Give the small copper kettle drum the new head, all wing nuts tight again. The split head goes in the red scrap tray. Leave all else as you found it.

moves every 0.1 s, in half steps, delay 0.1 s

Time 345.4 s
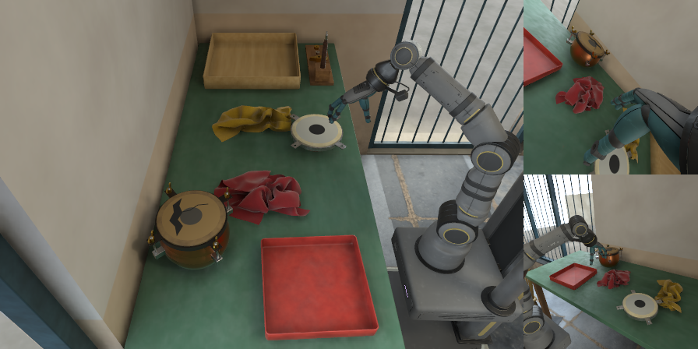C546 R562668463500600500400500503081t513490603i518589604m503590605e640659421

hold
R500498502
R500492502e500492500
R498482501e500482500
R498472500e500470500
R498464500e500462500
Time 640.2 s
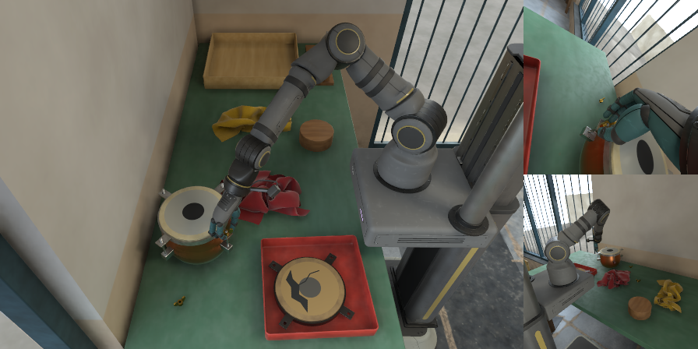C546 R480697392501600501424502435017t512524604i518554606m503554605e548608455

R494486501499600504500t501502500m501498500
R491486502499608504500t501502500
R489490504501620504500
R491494504501632502500m500497499
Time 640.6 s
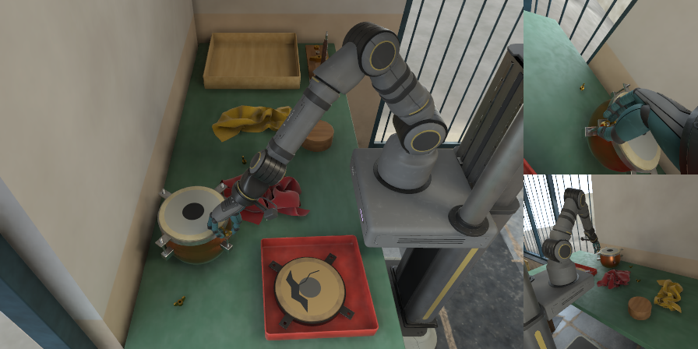C546 R480696391501600499400501498017t512524605i518554606m504554606e555597424

R493498504502640500500
R497500503502644500500t502503500e452564443
R497500503502644499500m499499500
R499500504502644499500t502504499m499500500
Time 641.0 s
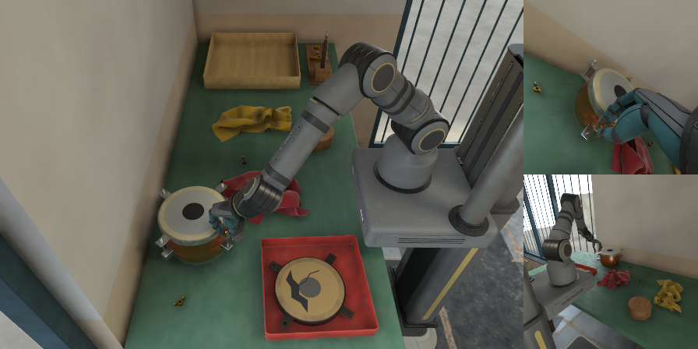C546 R478696392499600499432500574017t512523605i518554606m504553605e548606414

R501494502502610499500t502505499
R503484503t503505499m500501500
R502474500500486498500
R502472500500422498500
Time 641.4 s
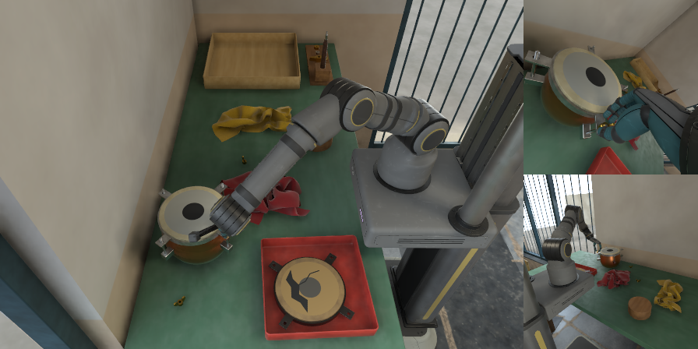C546 R478695392499600500484500599016t512525605i518554606m503553605e543616409

R508478500500378500500e558406551
R520488503500360500500t500499500e567404563
R530496505500356500500t499497500e570416568
R533500508500356500500
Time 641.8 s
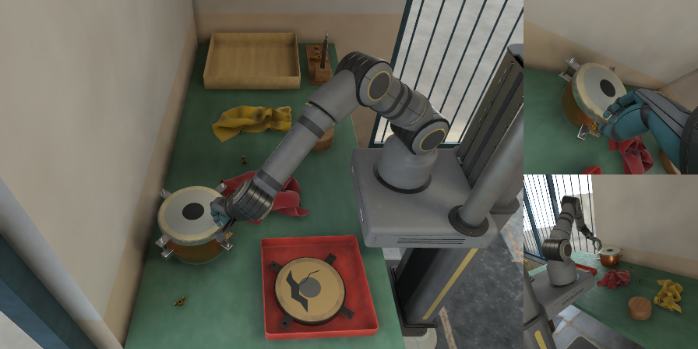C546 R480691392500600500424500565014t514528604i518554606m503554605e554599419

R529500507500366500500t499498500
R523500506499380498500t499499500
R516500504499394498500
R509502504499404498500
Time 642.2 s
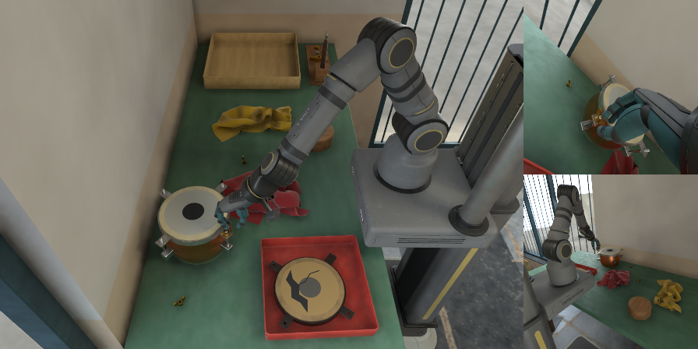C546 R485691393500600501401500490016t513525604i518554606m503554605e562592429

R503502505498410500500
R499500504498414500500
R493494503496410501500e447610679
R491490502496404501500
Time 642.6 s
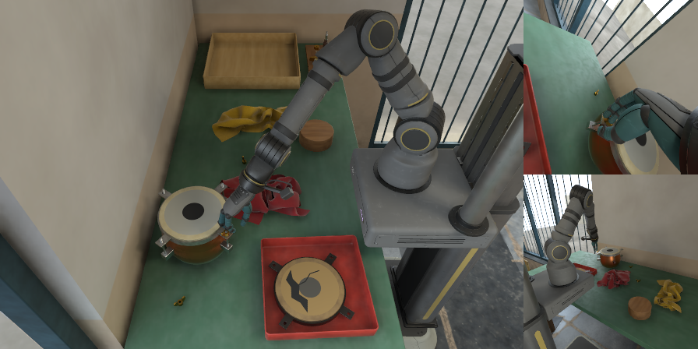C546 R487692393501600502417502444016t513525604i518554606m503554605e556598447

R487492503496394499500
R483494502497382497500
R477498501499368498500
R476500498499360498500
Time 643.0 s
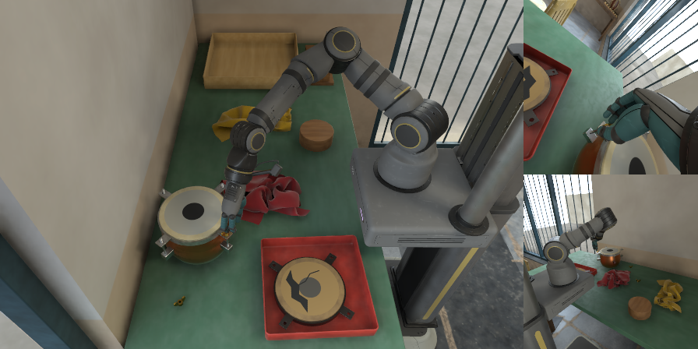C546 R485691393499600502466501406016t513525604i518554606m503554605e547624470

R476504496499362498500
R484518496499400498500
R495532497499452498500
R500532500500528500500e508514527
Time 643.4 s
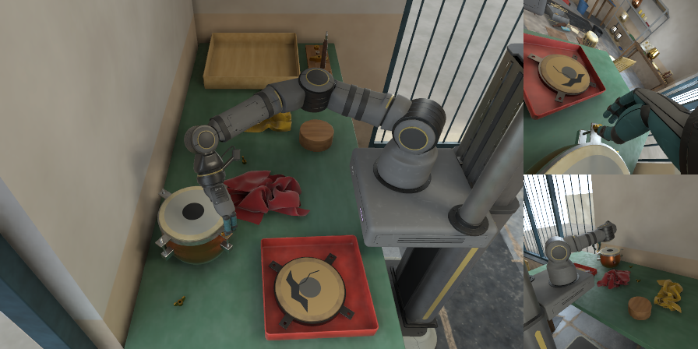C546 R480693393500600500547500412016t513525604i518554606m503554605e533642453

R500516500502590500500e538484583
R500502498502628500500
R501496496500642500500
R501500496498640501500
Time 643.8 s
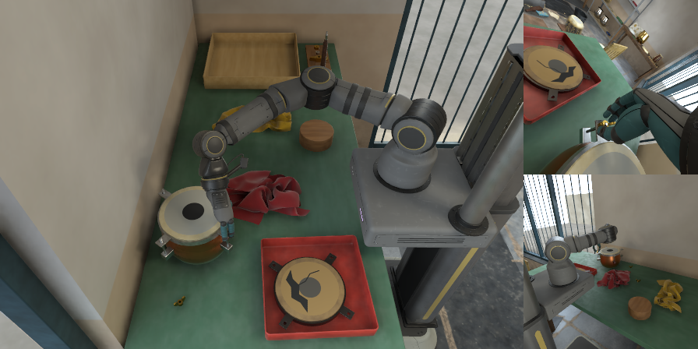C546 R480696392500600502499502400017t513525604i518554606m504555606e540635467

R501502496498634501500
R501504496498620501500
R499502498498606500500t501501500
R496496499498594501500m500498499e552382315
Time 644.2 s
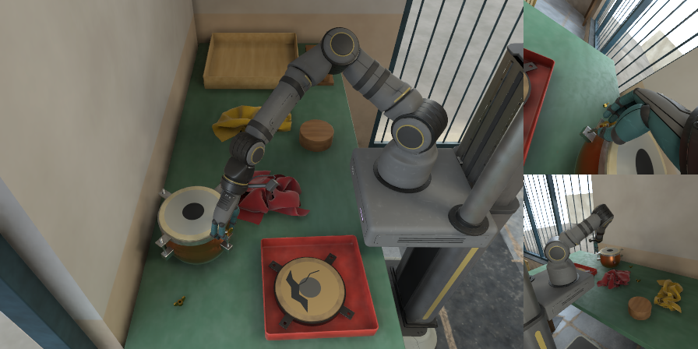C546 R481697392501600502428502430018t512524604i518554606m503554605e548606451

R494490501498592501500t502502500e554424324
R493488503499594504500e550456351
R491486502499596504500t502502500e536482383
R491488502501604504500t501502500
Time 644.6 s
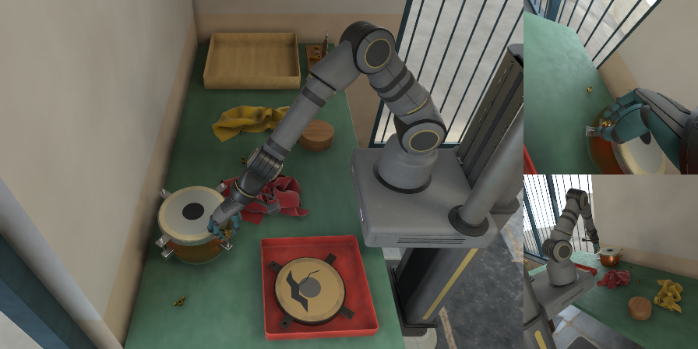C546 R480697391502600500404502472017t513524605i518554606m504555605e555597429

R491492504501620502500
R493496504501634502500
R495496505501642502500m500498500
R497496505501646502500t501503499
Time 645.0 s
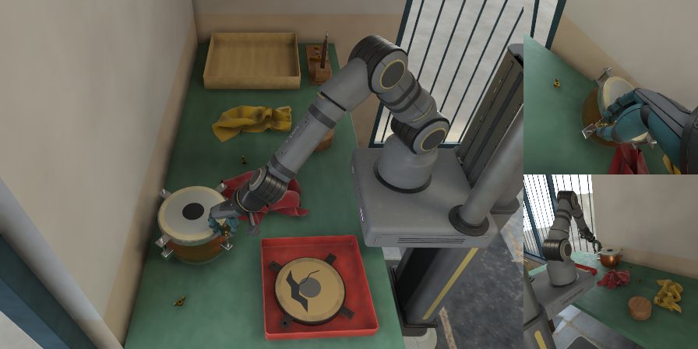C546 R479696392501600500408501540017t513524605i518554606m504554605e555599416

R497498505500646500500t501504499
R499498504500628500500
R501498502500582500500
hold
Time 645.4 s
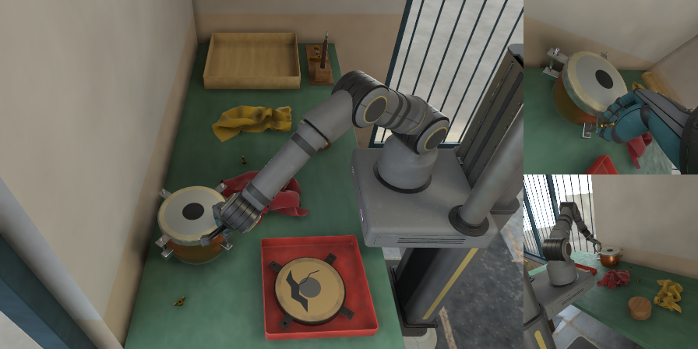C546 R478696392500600500470500595017t512524605i518554606m504553605e547612406

hold
hold
hold
hold
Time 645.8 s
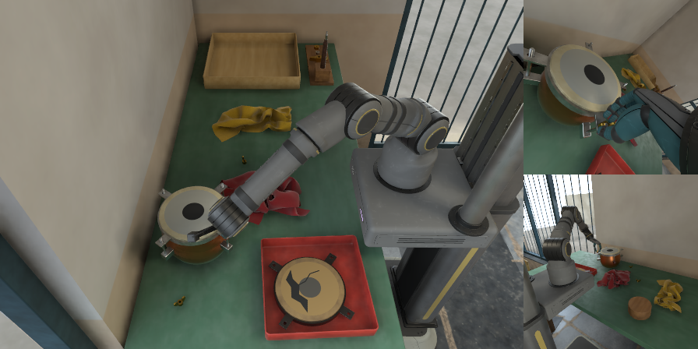C546 R478696392500600500486500599015t513526604i518554606m504553606e545616405

R500488502t501503499i500499500m500498499
R500476500500492500500
R498470500500452500500
R500472498500406500500e545422537
R512482503500370500500t501501500
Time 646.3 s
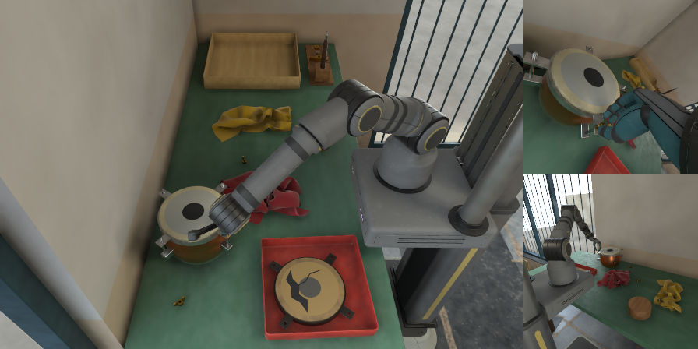C546 R478693392500600500478500598013t513527604i518553606m504552605e547613406

R523490506500358500500t500498501m500501501
R531496507500356500500t499498501
R534500506500360500500
R527500506498376500500
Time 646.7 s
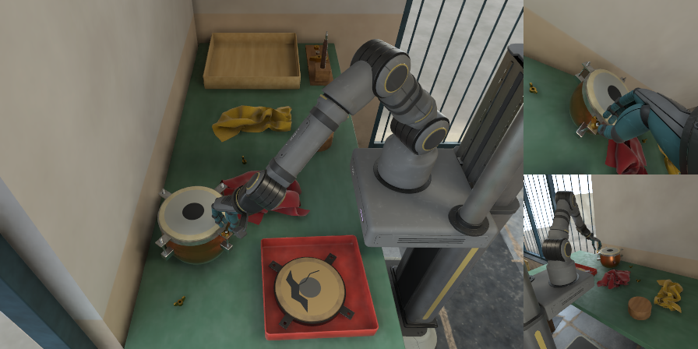C546 R482691393500600501408499540014t513526604i518553606m504553606e561594418

R519502505499396498500
R511500505499410498500
R505502503499416498500
R501502504498422500500
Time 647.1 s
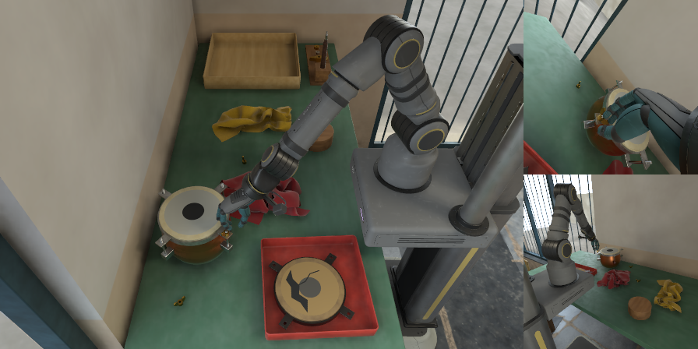C546 R486691393501600501402501482014t513526605i518553606m504553606e563592425

R499500504498426500500e456546644
R497496503496426499500
R496494501496414499500
R489492502496400499500
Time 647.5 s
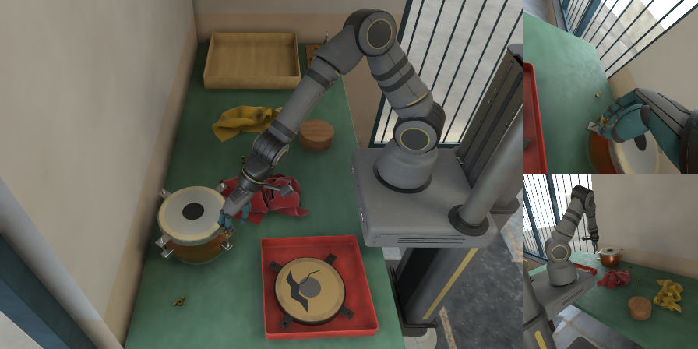C546 R486692393500600502421502439014t513526605i518553606m504553606e556598448

R483492504496384499500
R479494503496372499500
R477500501497362497500
R476502498499356498500
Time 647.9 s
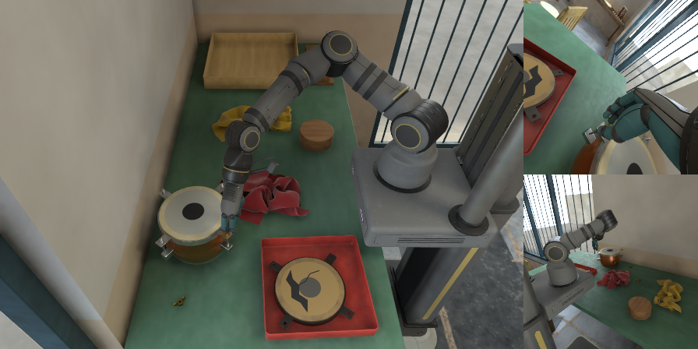C546 R484691393499600501476501403014t513526605i518553606m504553606e545626469

R480510497499378498500
R488526497499424498500
R496532499500488498500
R500524500502552500500
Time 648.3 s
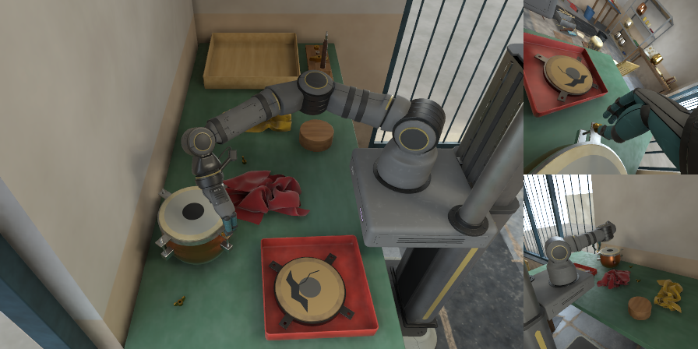C546 R480693393500600499549499413014t513526605i518553606m504553606e533642453

R500508498502598500500e543466586
R503500497500620500500
R501498496498626500500
R499498496498628501500m500499499
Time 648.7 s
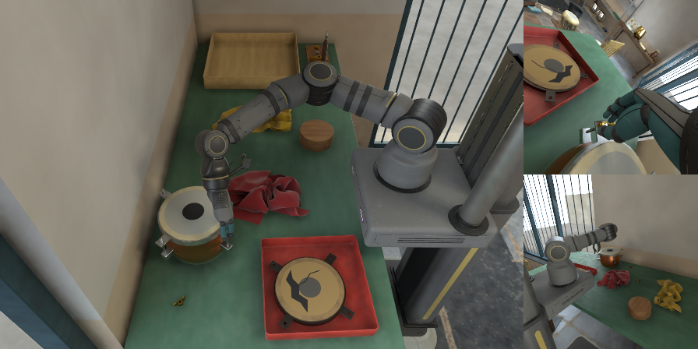C546 R480696392500600501505501400015t512526605i518553606m504553606e538637464

R499500496498624500500
R501502496498614500500
R500502498500602500500t502501500
R498498500500594502500e553384319
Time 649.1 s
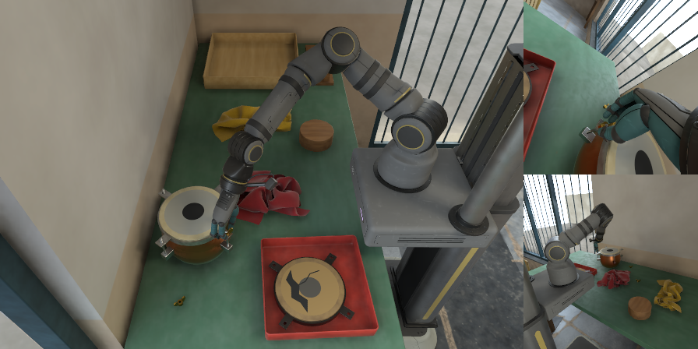C546 R480696392501600501436501423015t511525605i518553606m504553605e546613459

R494492501499590504500e554422322
R494488501499588504500t503502499e550456351
R494488501500588502500m499498499e538480382
R491490502501590502500e522496415
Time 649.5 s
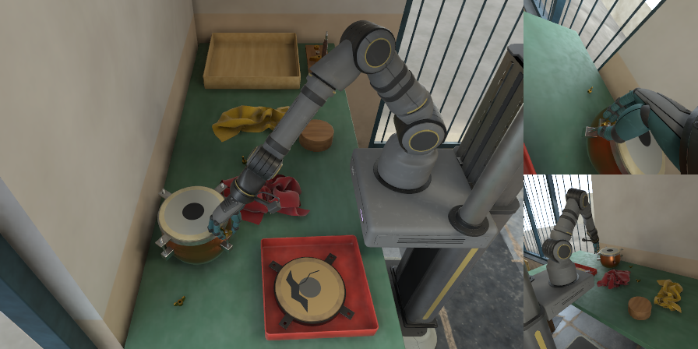C546 R480697391501600500405501468016t512525605i518553606m504554605e555597429

R493492503501588502500e508508438
R495496503501584502500e497514454
R498496501501560502500
R498498501502532500500t501503500
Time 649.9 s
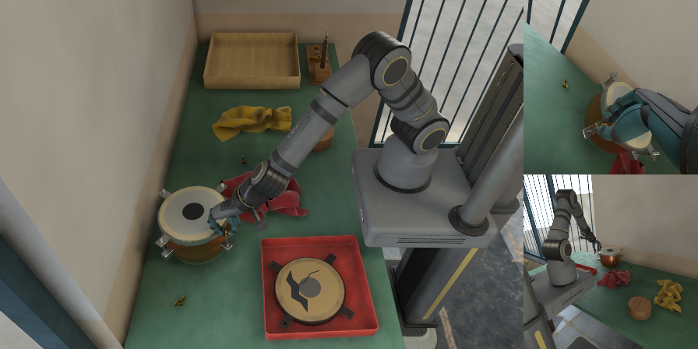C546 R479696391500600499402501521016t513525604i518553606m503553605e557597417

Rt500503500m501497500
R500498502500502500500
hold
hold
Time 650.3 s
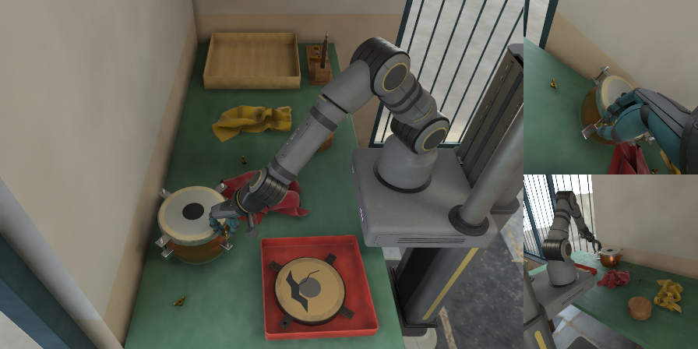C546 R479696392500600500406500535015t513525605i518553606m504553606e557598415

Rm500498499
hold
R500500502500512500500t500503499
R500500502500526500500
R500500502500528500500
Rt501503499
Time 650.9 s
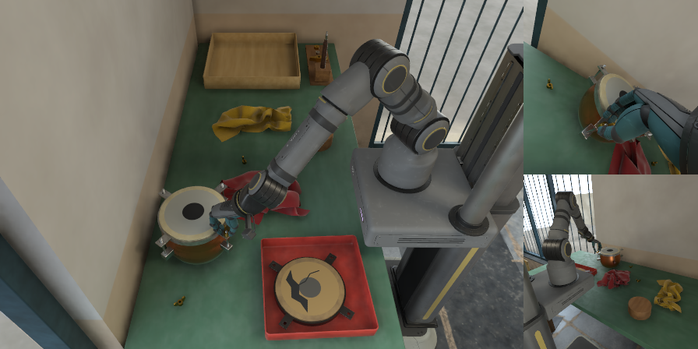C546 R479696392500600500411500545014t512526604i518553606m504553605e556599414

Rm500499499
hold
hold
R497498503500544500500
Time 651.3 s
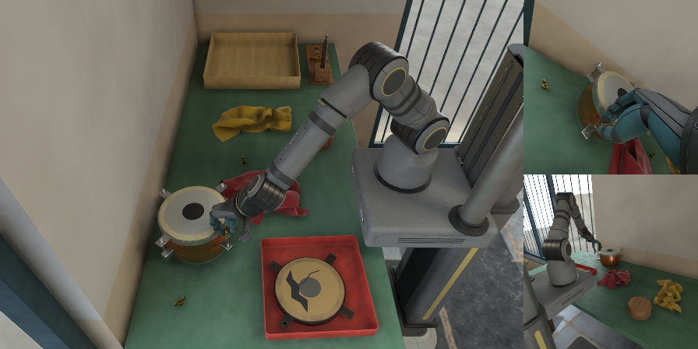C546 R479696392500600500412500547014t513526604i518553606m504553605e556599413

R495498503500584500500
R495498503500610500500
R497498503500602500500
R499498504500570500500t502503500
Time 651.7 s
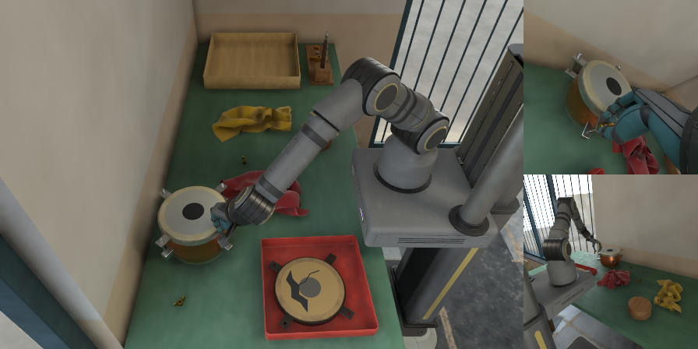C546 R478696392500600500449500586015t511526604i518553606m504553605e550607407

R501498502500536500500
Rt503503500
hold
R500500502m499497500
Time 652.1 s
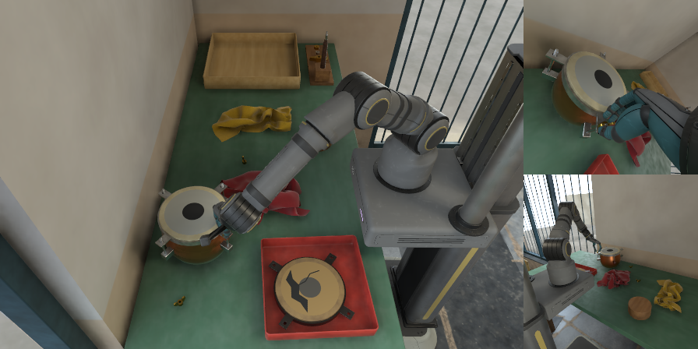C546 R478695392500600500463500593014t512527605i518553606m504554605e549610406

hold
R500500502500502500500m499497499
R499500504500518500500
R499500504500532498500t502501500
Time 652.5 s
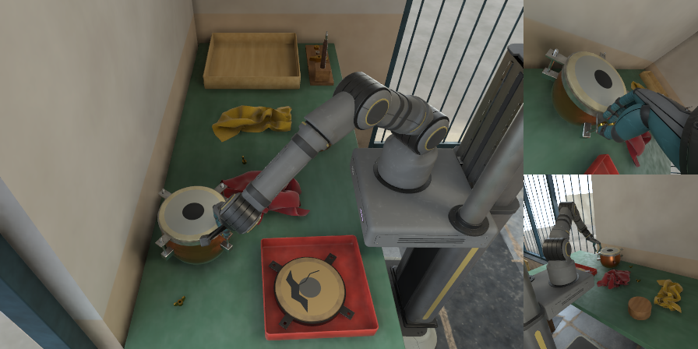C546 R478696392500600500464500593014t513527605i518553606m503553605e549610406

R499500504500530498500
Rm501498499
hold
hold
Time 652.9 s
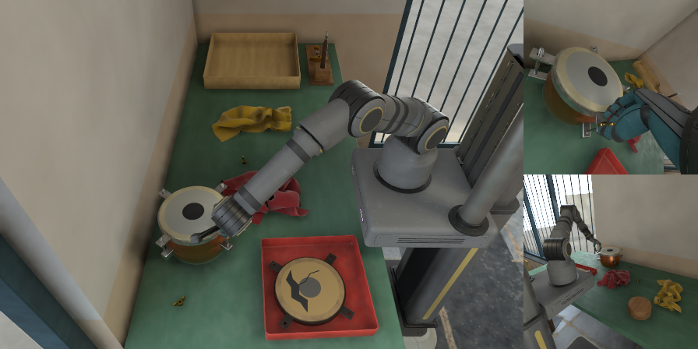C546 R478696392500600500478500598014t513526605i518553606m503552605e547614404

R501498502500518502500
R501498502500532502500t502501499
R501500502500530500500
hold
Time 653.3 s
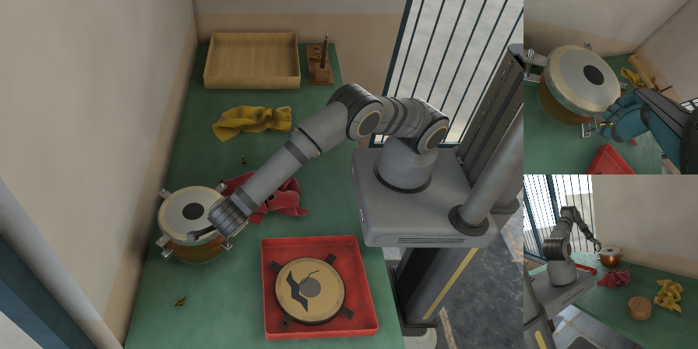C546 R478696392500600500491500600014t513526604i518553606m504553605e545617404

hold
R500498502m500498500
hold
hold
R501498504500526500500t501502500
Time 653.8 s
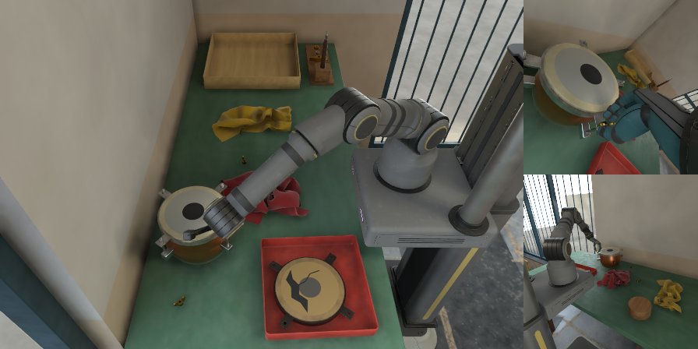C546 R478696392500600500493500600014t513526604i518553606m504553605e545618404

R501498504500548500500
R501500504500546500500m499498499
hold
hold
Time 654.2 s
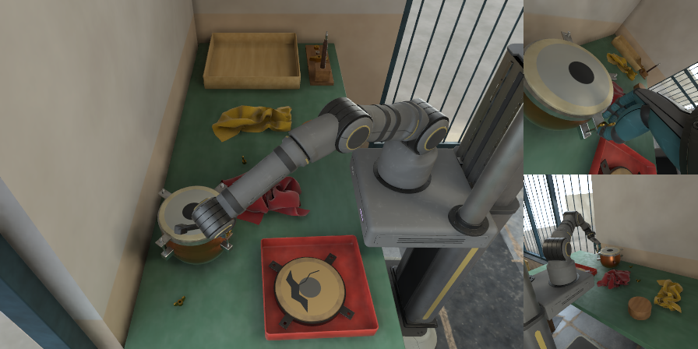C546 R478696393500600500515500599015t513525604i518553606m503552605e542623403

hold
hold
R501500502500526500500
R501500502500548500500t501503500
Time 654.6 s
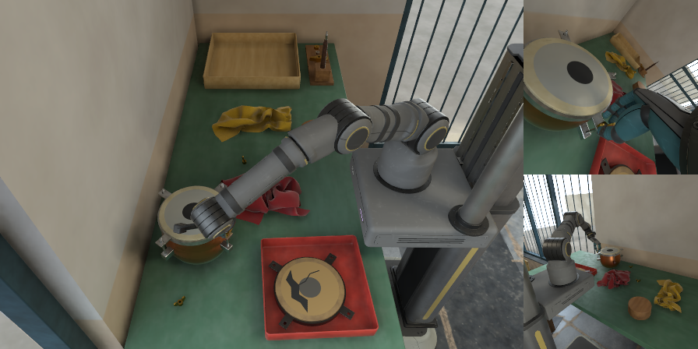C546 R478696393500600500519500598014t513526604i518553606m503552605e541624403

R501500502500546500500
hold
hold
Rm501499500
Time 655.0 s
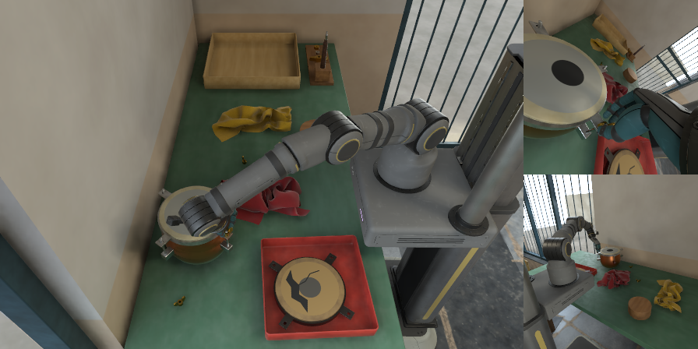C546 R479696393500600500538500593014t513526605i518553606m503553605e539631403

hold
R501498502500496500500t500502499
R502498500500472500500
R502498500498444501500m500499499e526430504
R502498499498410501500
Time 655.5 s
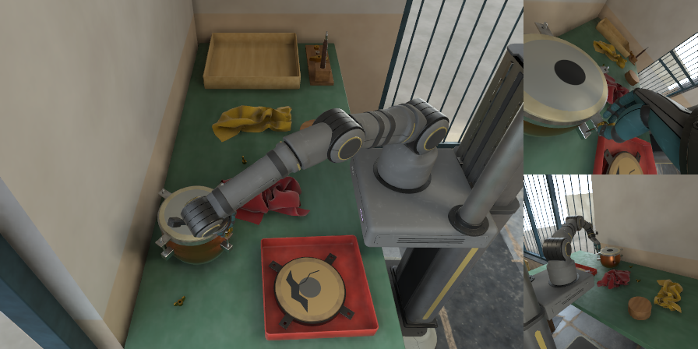C546 R479696393500600500524500597013t513527604i518553606m504552605e541626403

R504498499500386502500t500499500
R506498501500374500500m500501501
R507498504502370500500e558404540
R505498505500374500500
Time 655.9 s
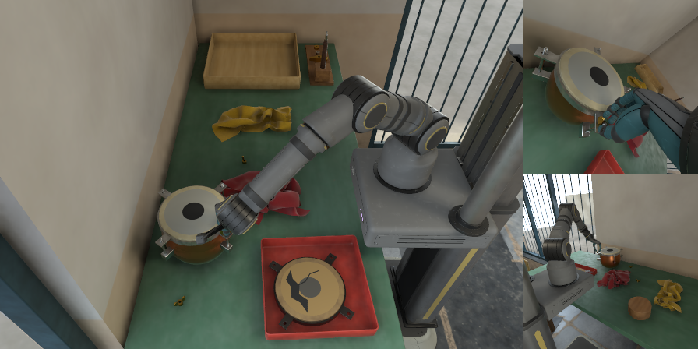C546 R479696393500600500463500593013t513527604i518553606m504552605e548612405

R503498505500378500500
R503500503500392500500
R501500502500406500500
R500500502498418500500
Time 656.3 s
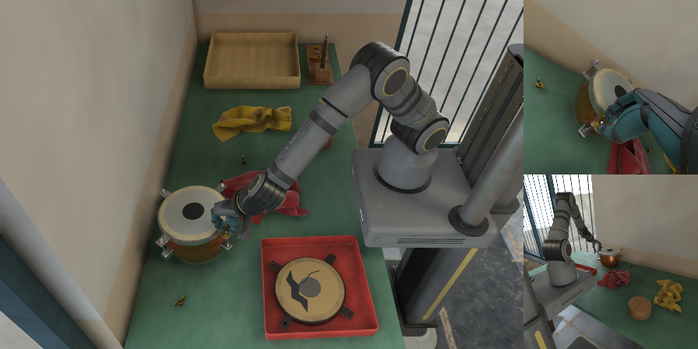C546 R480696393500600501411499545014t513527604i518553606m504553606e556599413

R498500501498424500500
R498500501498432500500t499500500
R498500501498440500500t498500500i500499499
R498498500498462500500
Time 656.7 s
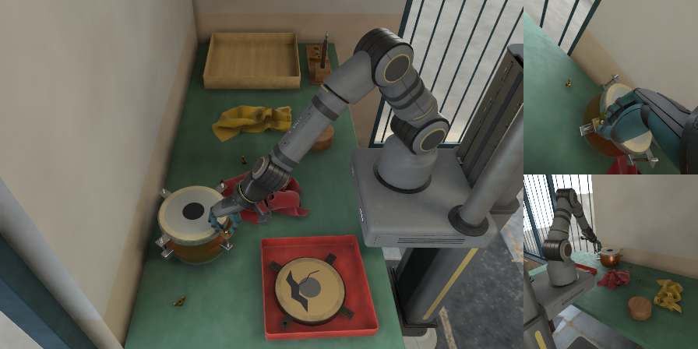C546 R480696393500600500400500500015t514526604i518554606m504553606e558596419

Ri500498499
R500498500500496502500t497500500
hold
hold
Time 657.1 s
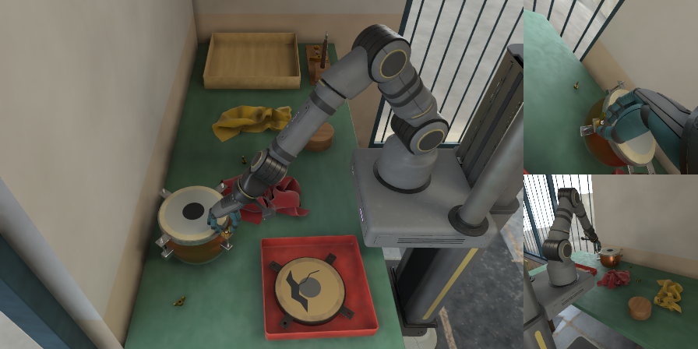C546 R479695393499600500401499488015t513525605i517553605m504553606e558595422

R500500502t498501500i500498500
hold
R500500502500502498500
R500498502500516498500i501498500
R500496502500528498500t498502500
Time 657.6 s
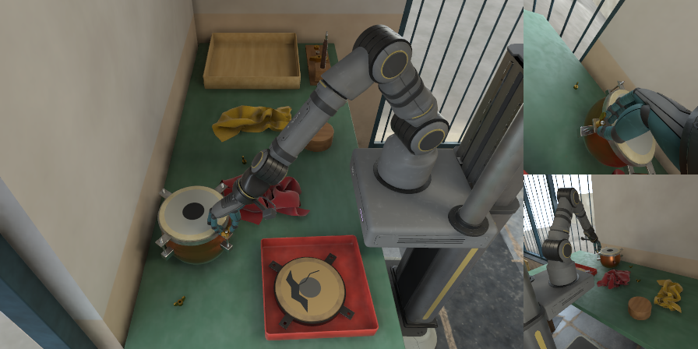C546 R479696393500600500401500489015t513525605i517553606m504553606e558595422

R500488500500530500500
R501478502500520500500i500498499
R501468502500510500500
R501460502t500501499
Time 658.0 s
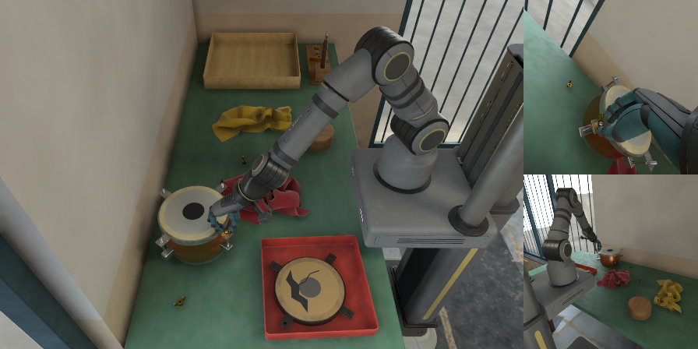C546 R479693393500600500400500504013t511526605i518552605m504553606e560595421

R500450502t501500499i500501500
R500444502t502499500
R500442502
R500448500
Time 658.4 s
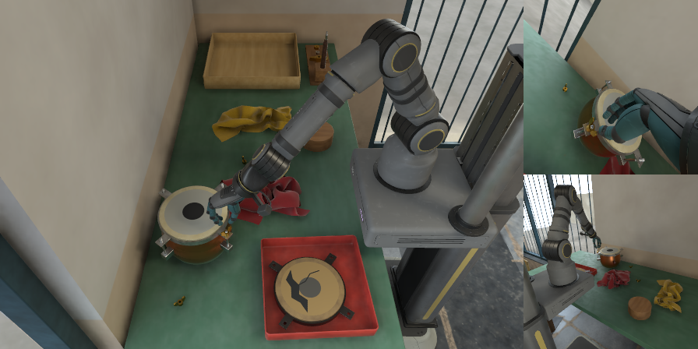C546 R480685393500600500400500505013t512527604i518552605m504553606e564592424

R500466500
hold
hold
hold
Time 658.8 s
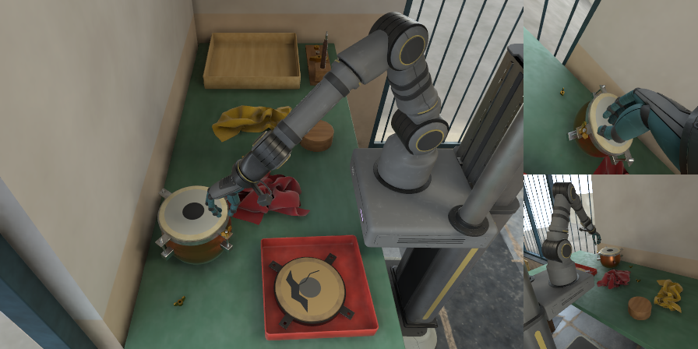C546 R480679393500600500400500505014t513526605i518552605m504553606e565591425

B501500500
B510500500
B525500500
R493502503 B539500500
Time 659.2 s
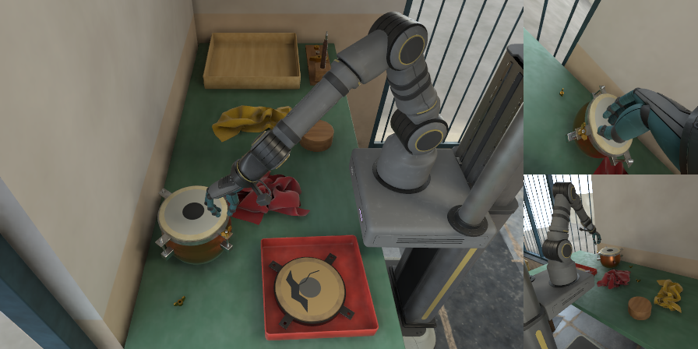C546 R478679393500600500400500505014t513526605i518552605m504553606e564591425

B545500499
B540500499
B527500500
hold
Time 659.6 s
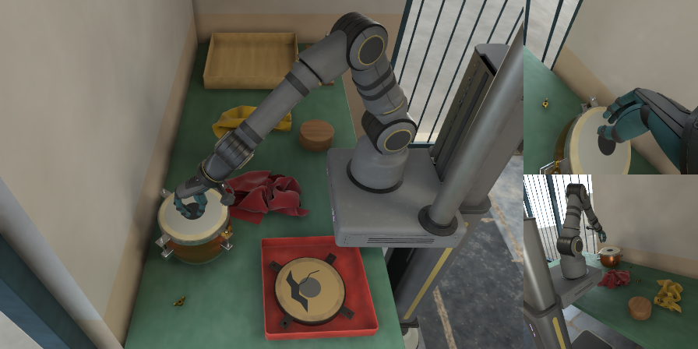C546 R459680394501600500400501505014t513526605i518552605m504553606e546591425

hold
hold
hold
hold
